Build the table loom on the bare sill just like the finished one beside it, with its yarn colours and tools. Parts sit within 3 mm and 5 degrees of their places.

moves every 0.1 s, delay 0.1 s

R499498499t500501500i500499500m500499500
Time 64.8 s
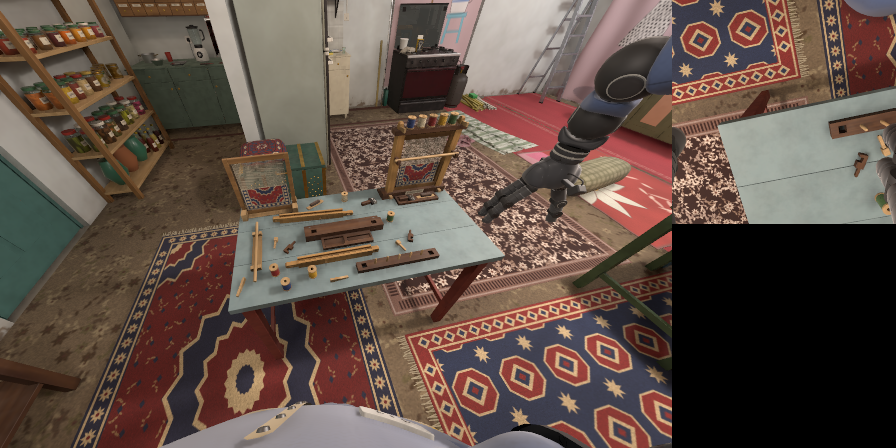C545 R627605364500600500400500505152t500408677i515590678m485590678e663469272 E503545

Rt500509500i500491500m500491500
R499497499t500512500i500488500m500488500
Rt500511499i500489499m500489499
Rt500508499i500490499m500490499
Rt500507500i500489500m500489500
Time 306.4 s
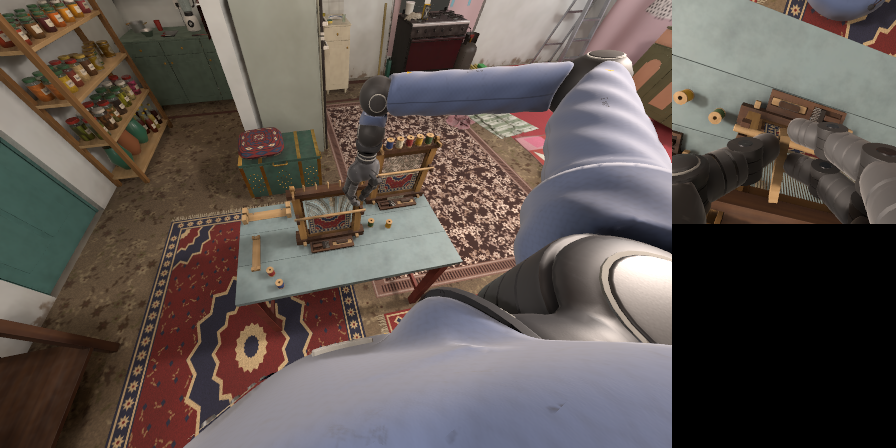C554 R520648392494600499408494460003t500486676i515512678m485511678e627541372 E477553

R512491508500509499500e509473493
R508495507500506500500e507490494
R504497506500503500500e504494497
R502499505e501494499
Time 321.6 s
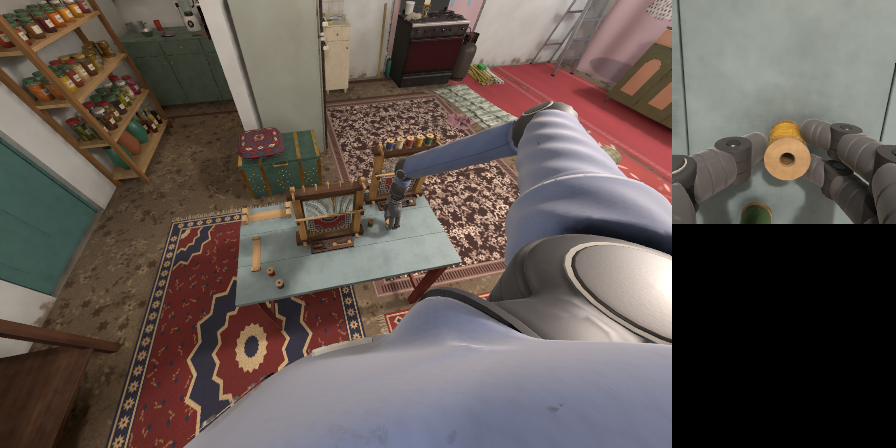C554 R566735426500600501521501402023t500476676i515522678m485521678e621569373 E477553

hold
hold
R498486498
R497471497
R492455494e511477497
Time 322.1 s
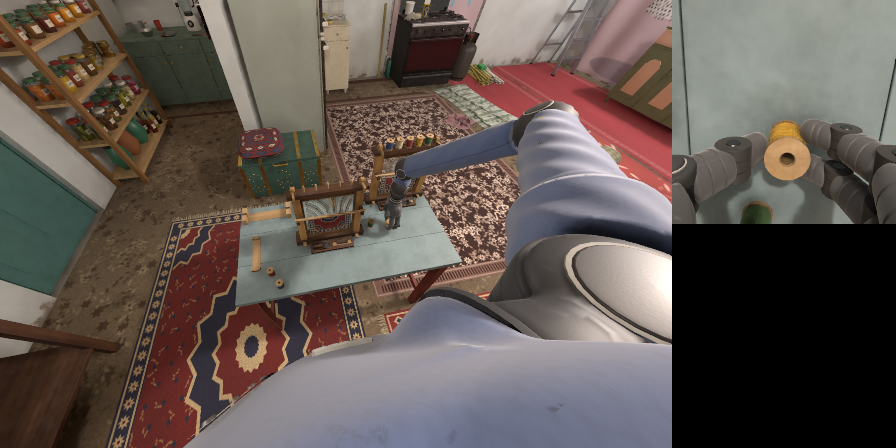C554 R565731425500600501521501402023t500476676i515522678m485521678e623566372 E477553

R486444489e511473497
R481438486e512474495
R480436485e512476494
R479436485e511476494
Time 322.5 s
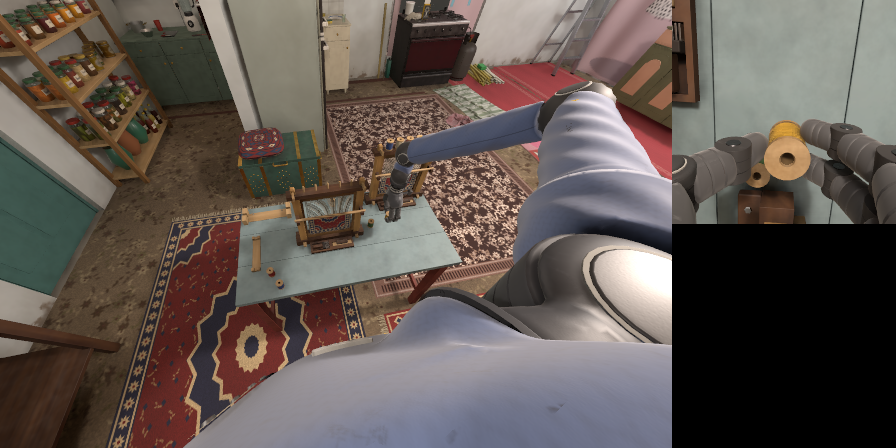C554 R560710422500600502521502402023t500476676i515522678m485521678e629557370 E477553

R479436485e507478496
R478435485e505478497
R478436485
R478437484e500479499
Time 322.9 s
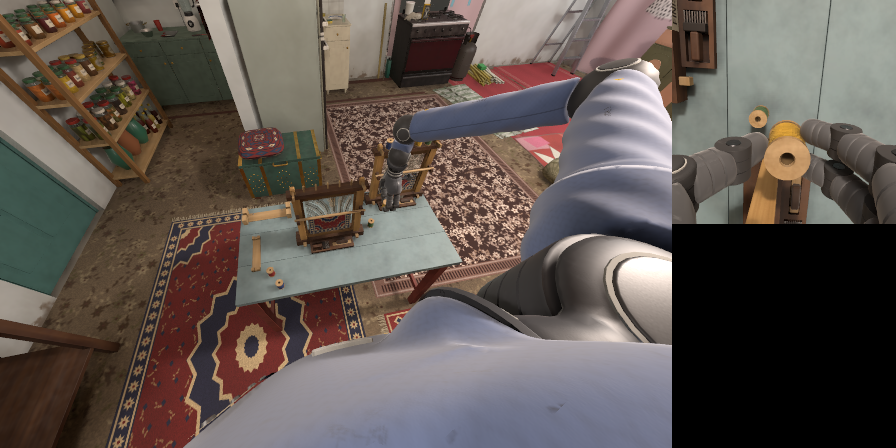C554 R551682416500600502521502402023t500476676i515522678m485521678e634546366 E477553

R478436484e498478500
R475436485e496477502
R471438486e488475507
R462443490
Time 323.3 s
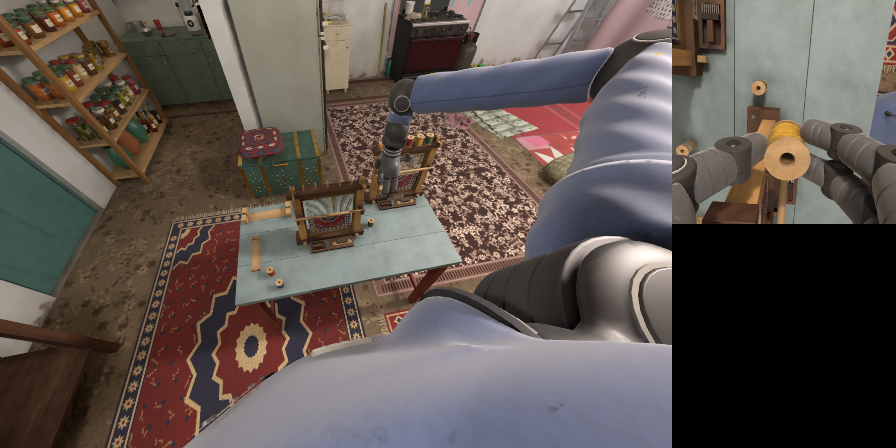C554 R540651409500600502521502402023t500476676i515522678m485521678e633532366 E477553

R453452494e468476520
R446467501e456469525
R443481506e448473527
R447491508499500500500e450477523
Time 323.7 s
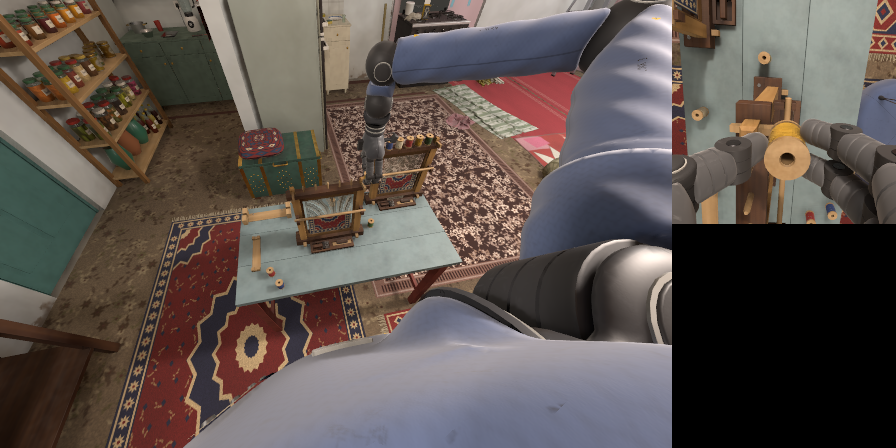C554 R520634408501600501521501402023t500476676i515522678m485521678e615520377 E477553

R456497507e458481517
R468499505e469490512
R478501502
R486503502
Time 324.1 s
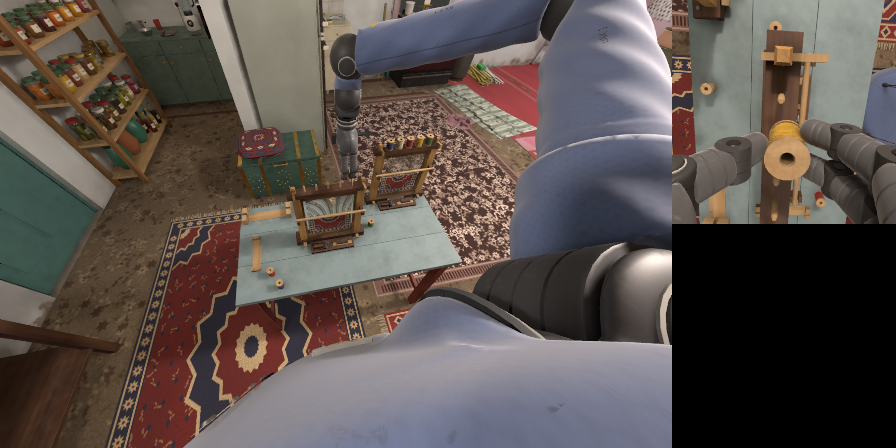C554 R505633410501600500521500402023t500476676i515522678m485521678e602514382 E477553

R491504501
R495504499
R497502499
hold
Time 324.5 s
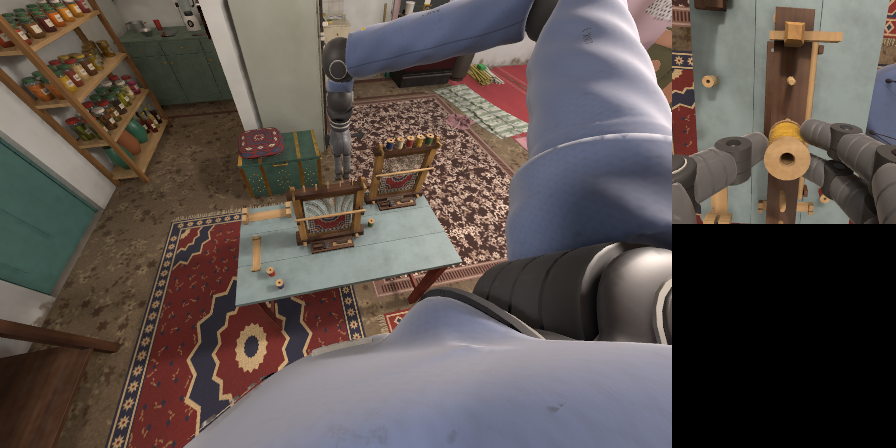C554 R500636411501600500521500402023t500476676i515522678m485521678e597515384 E477553

R499499498
hold
hold
hold
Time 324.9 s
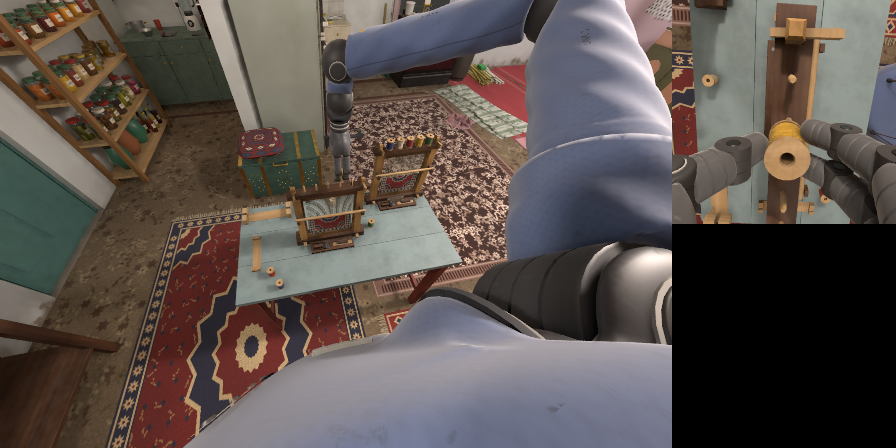C554 R500636412500600501521500402023t500476676i515522678m485521678e597516384 E477553

R501500498
R502502498
R502504497
R501504497
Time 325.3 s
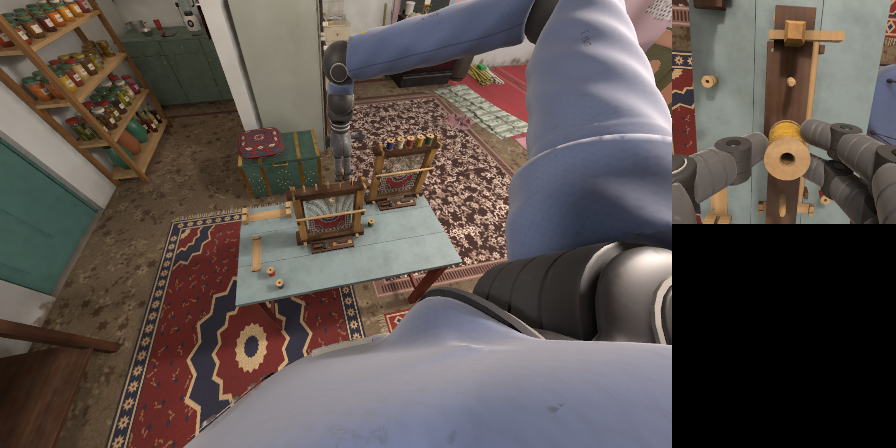C554 R501637411500600500521500402023t500476676i515522678m485521678e598516384 E477553

R500504498
R500504498
R499504498
R499504499
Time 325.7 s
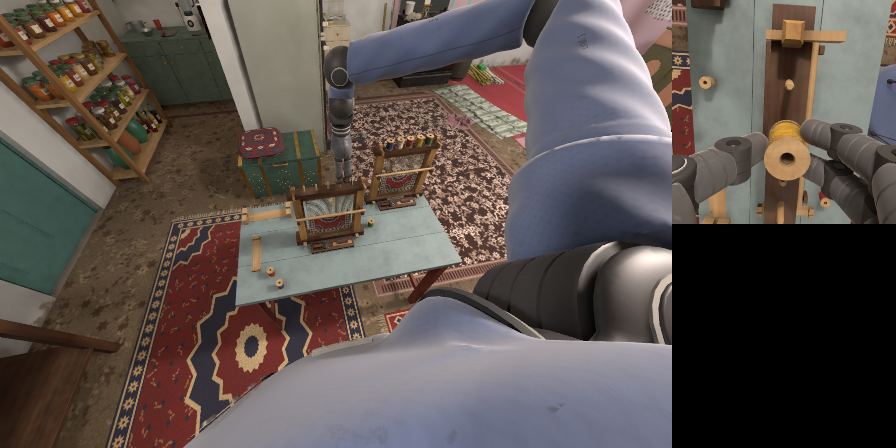C554 R501640411500600500521500402023t500476676i515522678m485521678e598517384 E477553

R499504499
R500504498
R500504498
R499504498
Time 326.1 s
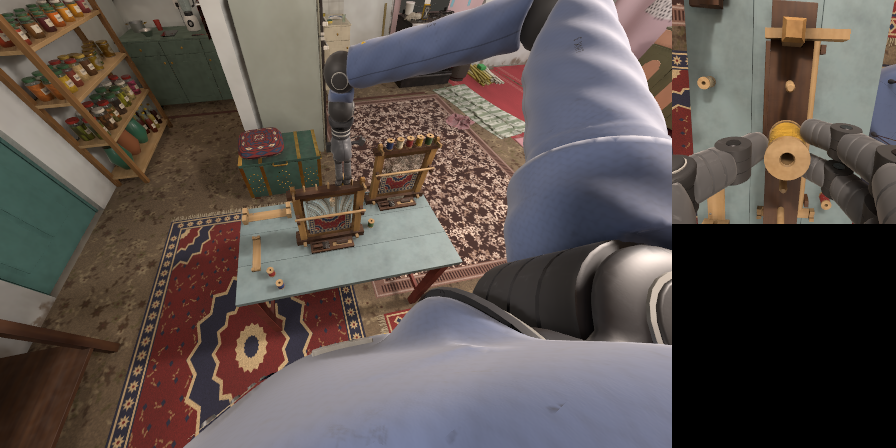C554 R501642411500600500521500402023t500476676i515522678m485521678e598519384 E477553

R499504499
R500504499
R500504498
R500504498
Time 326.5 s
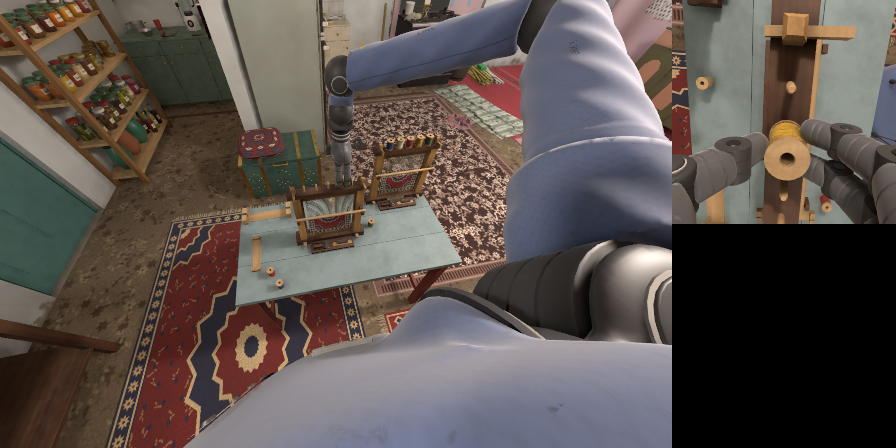C554 R501645411500600500521500402023t500476676i515522678m485521678e598521385 E477553

R499503498
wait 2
Rt500507498i500495499m500495499
Rt500503499i500498499m500498499
Rt500499500i500501500m500501500
Rt500498500i500502500m500502500
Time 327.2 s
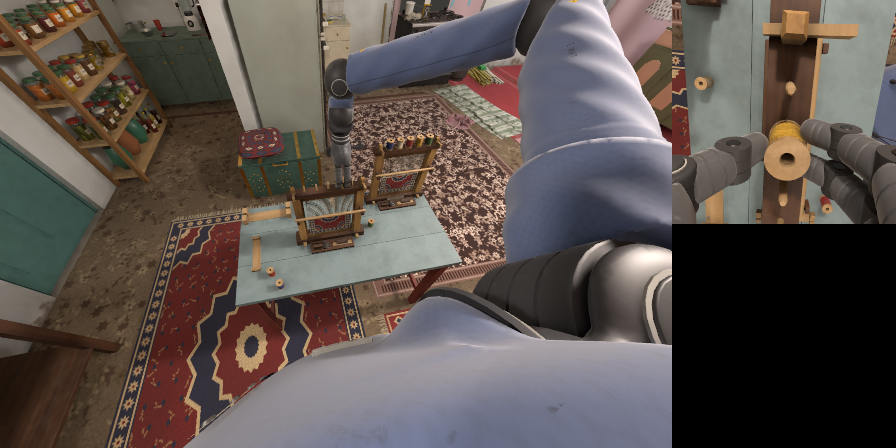C554 R501646411500600500521500402023t500476677i515522678m485521678e597521385 E477553

Rt500497500i500503500m500503500
Rt500496500i500504500m500504500
Rt500496500i500504500m500505500
hold
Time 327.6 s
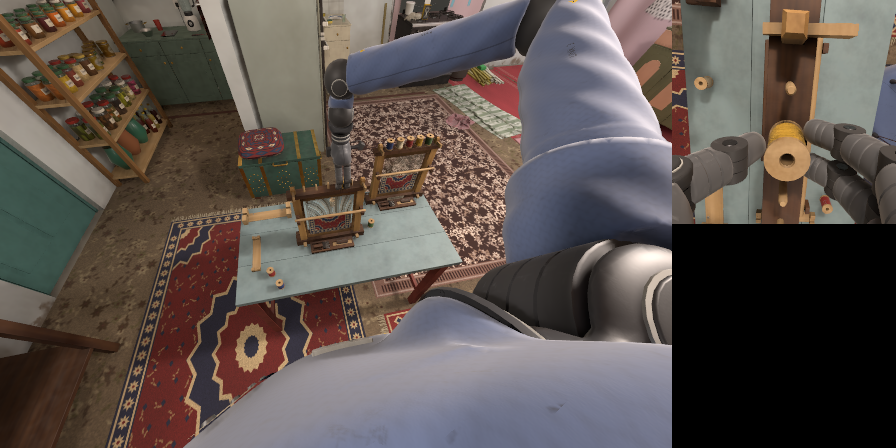C554 R501646411500600500521500402030t500473677i515525678m485524678e597521385 E477553

hold
hold
hold
hold
R500486499t500498500i500502500m500502500e501493498
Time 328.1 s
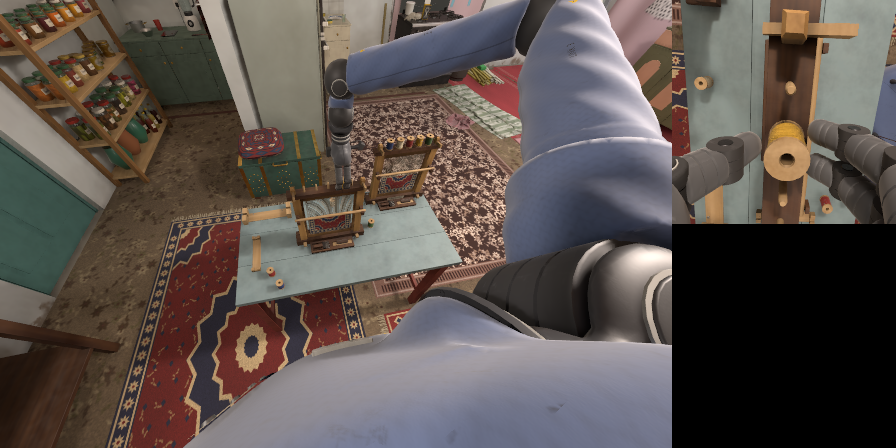C554 R501646411500600500521500402036t500470677i515528678m485528678e597521385 E477553

R499474500e503486496
R498466506500499500500e502484496
R496467515500498500500
R492482532500495500500
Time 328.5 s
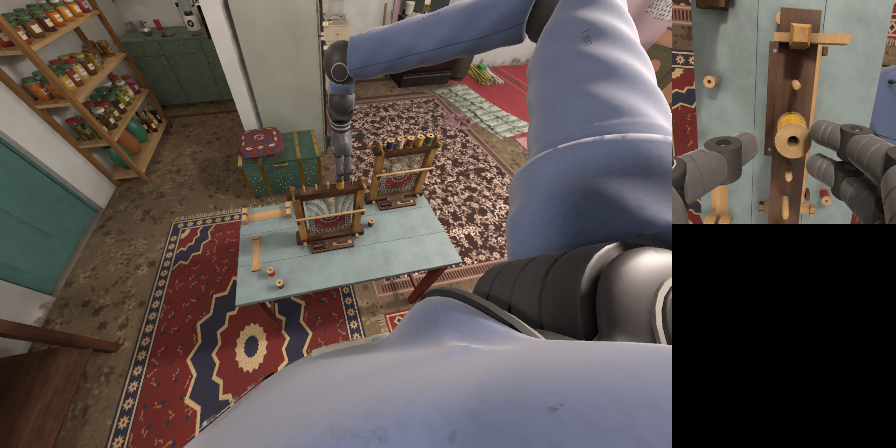C554 R500633415500600501522501402039t500468677i515530678m485530678e598514384 E477553

R490504544499492499500
R490527546500491499500e471514513
R491544540501491500500e473522513
R494554532501491500500e474529513
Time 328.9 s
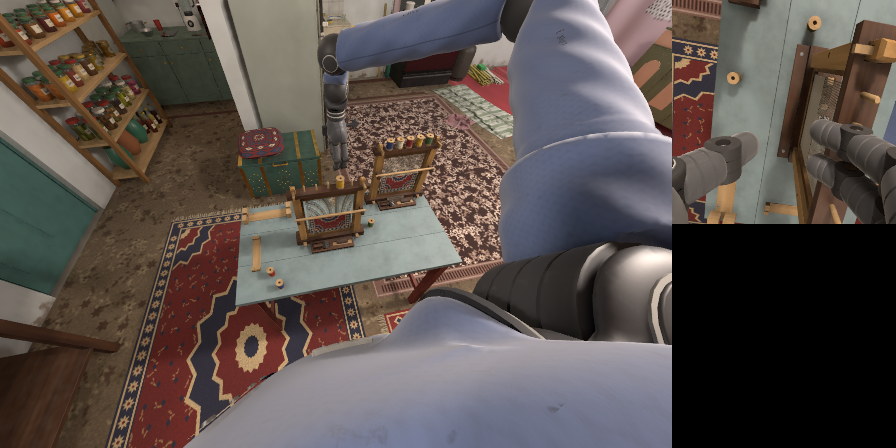C554 R496643434501600499535499406039t500468677i515530678m485530678e586519388 E477553

R496557526501491501500e475533512
R497559522502491501500e475536511
R496560521502491501500e475536509
R496560521502491500500
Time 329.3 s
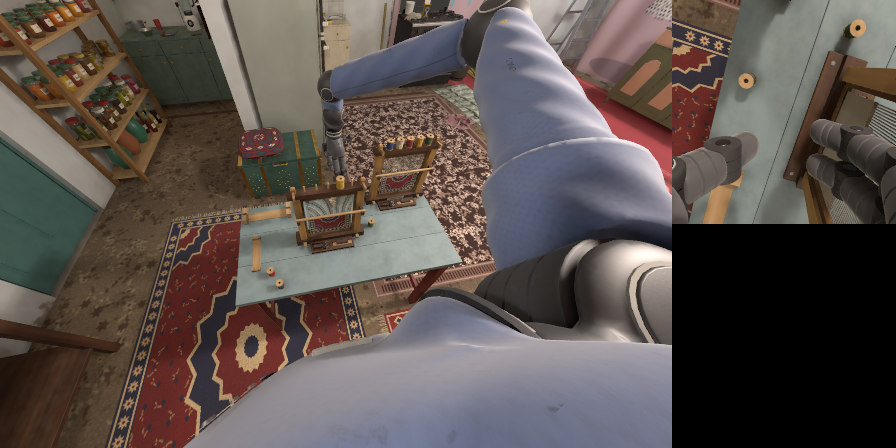C554 R494666444500600499546499411039t500468677i515530678m485530678e577529392 E477553

R495560522502492500500
R495560522501492501500
R496561521501491501500
R497558521502491500500
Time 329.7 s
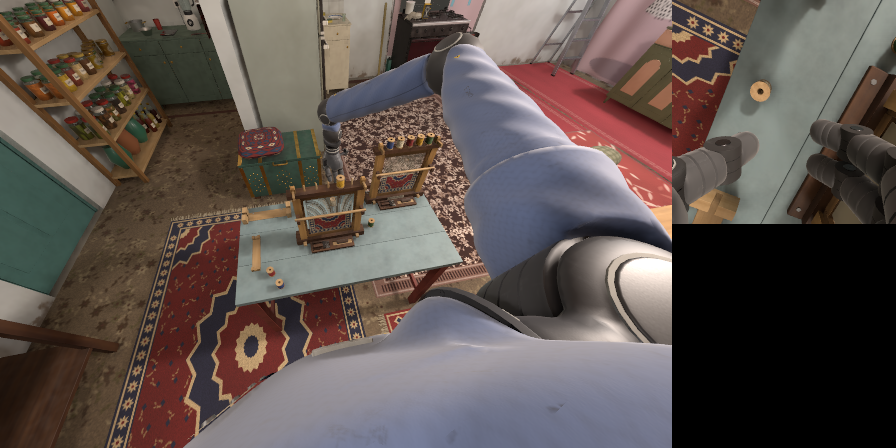C554 R493692455500600498557498418039t500468677i515530678m485530678e564544395 E477553

R497553519502492500500
R497545515502494501500e471546497
R498536510502496501500e479542495
R500525505502497500500
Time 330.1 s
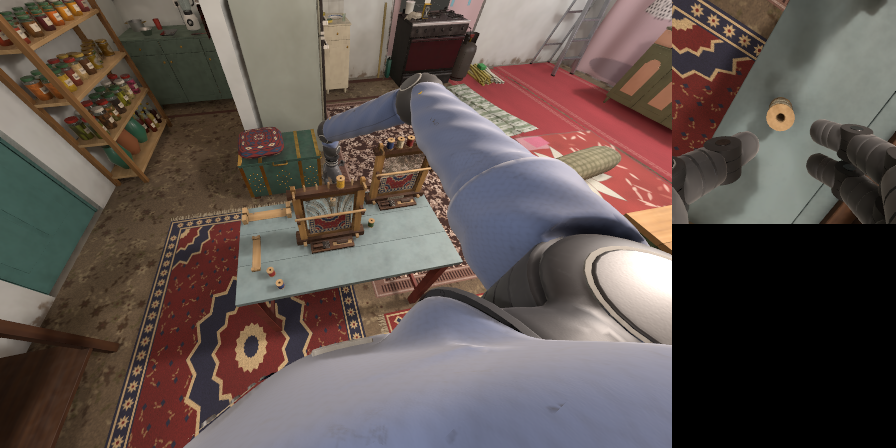C554 R491714463500600499565499424039t500468677i515530678m485530678e550563394 E477553

R500517500
R500506499
R500502498
hold
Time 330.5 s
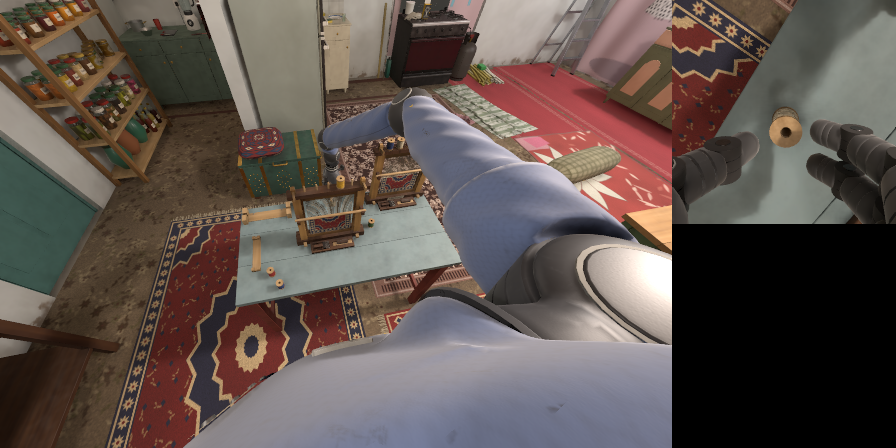C554 R491721465500600500567500426039t500468677i515530678m485530678e546570393 E477553

hold
R500506499
R500515499
R500522498e486531493
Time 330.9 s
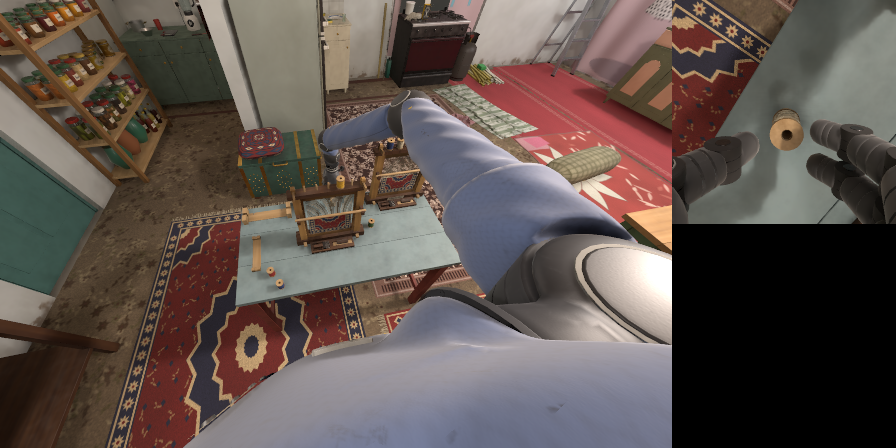C554 R491725465500600500567500426039t500468677i515530678m485530678e545574392 E477553

R500524498e486535492
R502520498
R500511499
R499504498
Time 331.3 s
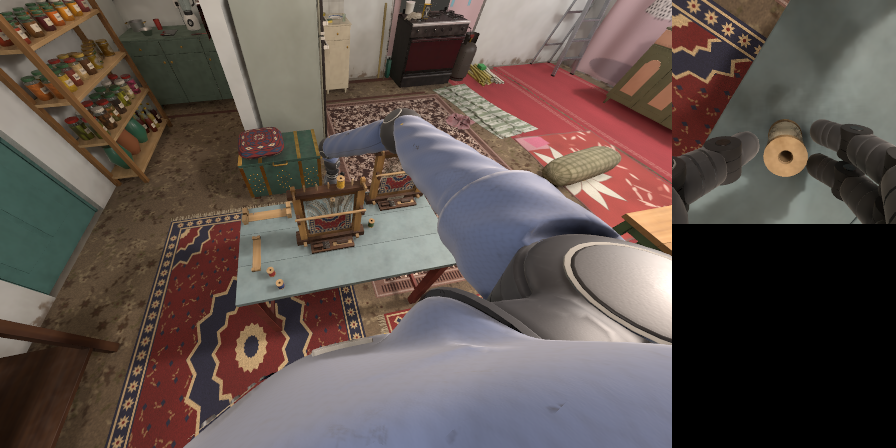C554 R491733465500600500567500426039t500468677i515530678m485530678e542582390 E477553

hold
hold
hold
Rt500504500i500495500m500495500
Rt500505500m500494500
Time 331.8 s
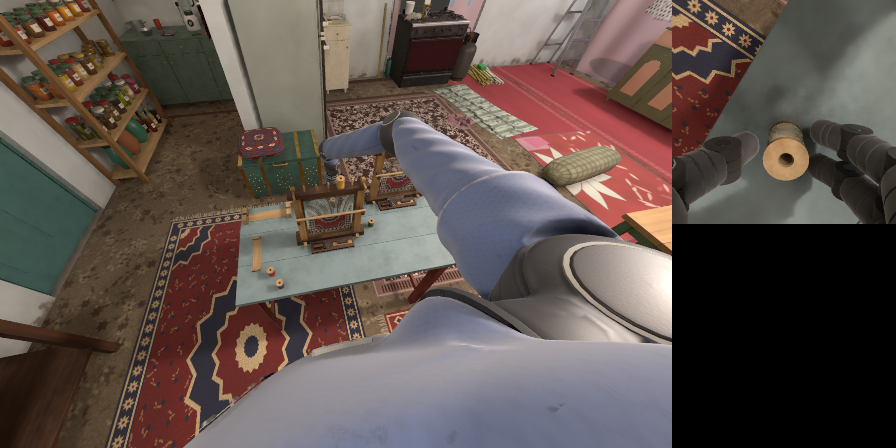C554 R491734465500600500567500426039t500468677i515530678m485530678e542583390 E477553

Rt500505500i500495500m500494500
Rt500505500i500494500m500494500
Rt500505500i500495500m500494500
Rt500505500i500494500m500494500
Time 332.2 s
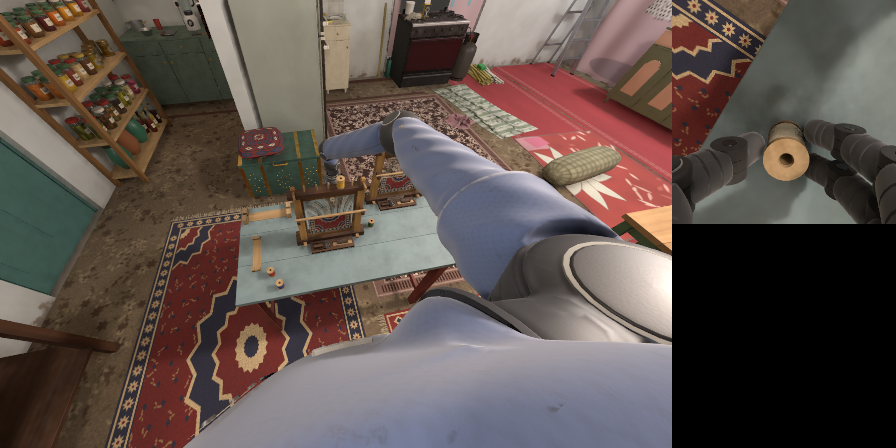C554 R491734465500600500567500426028t500474677i515524678m485524678e542583390 E477553

Rt500501500i500499500m500499500
Rt500503499i500497499m500498499
Rt500506498i500495498m500496498
Rt500508497i500494498m500494498
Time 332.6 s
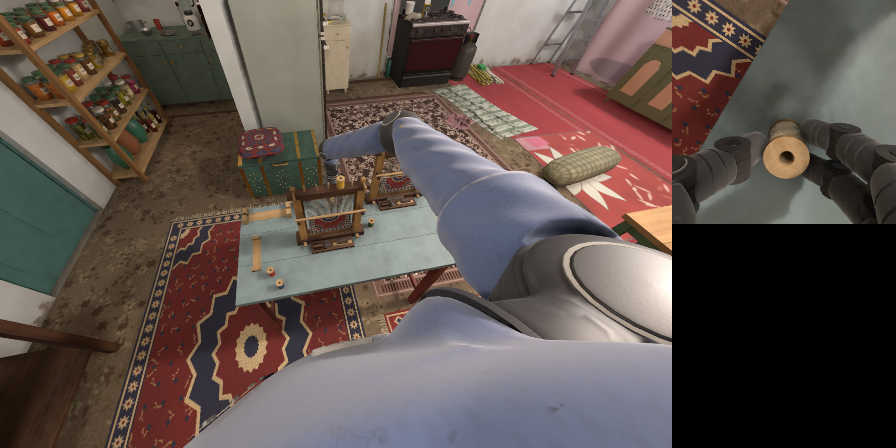C554 R491734465500600500567500426023t500476677i515522678m485521679e542583390 E477553

Rt500508497i500494498
Rt500509497i500493498m500494498
hold
hold
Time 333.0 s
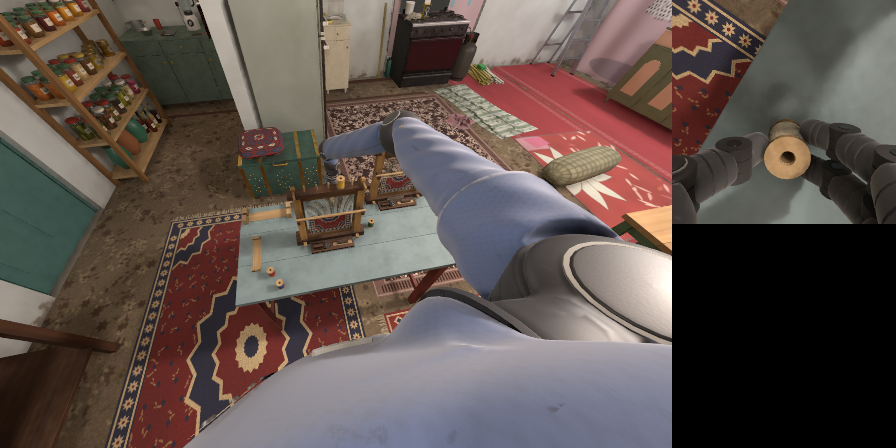C554 R491734465500600500567500426021t500477676i515521678m485520678e542583390 E477553

R500486498t500508498
R499471496500501500500
R498455490500504500500
R496444483499506500500
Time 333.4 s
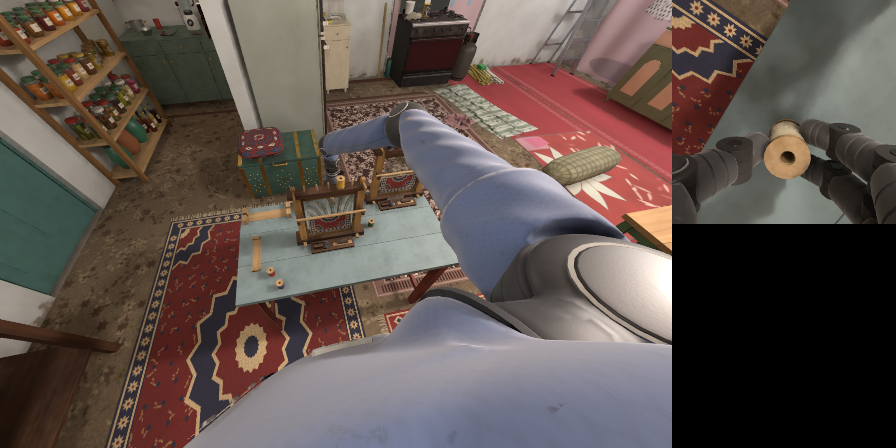C554 R491726464500600501566500425021t500477677i515521678m485520678e546578391 E477553

R495437479499507500500
R494436477499508500500
R493436476499509500500e521464503
R492436476499509500500
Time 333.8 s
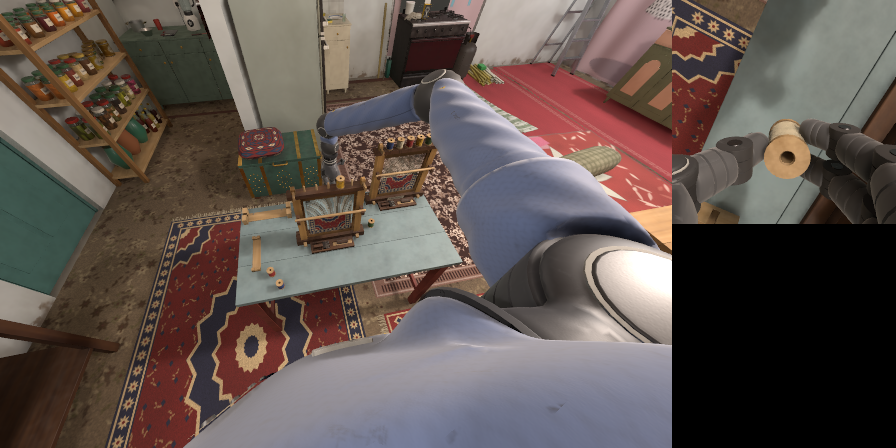C554 R488696454500600501555501417021t500477677i515521678m485520678e564556394 E477553

R493436476499509499500
R493437475498508499500
R493437474498508500500
R492438471499509500500e512471497
